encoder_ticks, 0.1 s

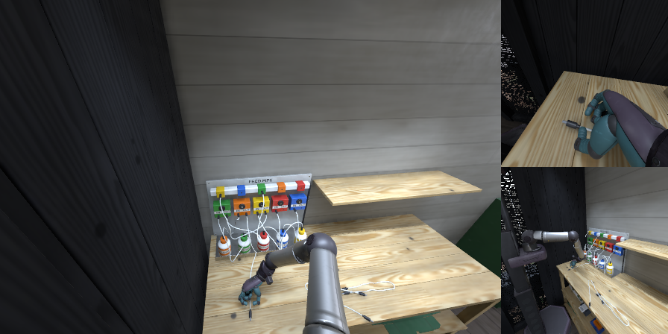R joints 26 93 31 72 1 51 -90, 429 92 31, -52 7 -85, 13 99 0, 13, tips 17 27 107, 17 66 108, 7 44 74, -10 40 66, -22 39 60. Torso joints 916. Base. Camera 34 141 1010, 87 -11 -47, -13 -99 0
2340,3111,2401,2863,2059,2632,1029,13,17,27,107,17,66,108,7,44,74,-10,40,66,-22,39,60,916,0,0,2048

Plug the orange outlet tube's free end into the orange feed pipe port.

2340,3117,2399,2868,2057,2624,1024,13,17,26,107,17,66,108,7,44,74,-10,40,66,-21,39,60,916,0,0,2048
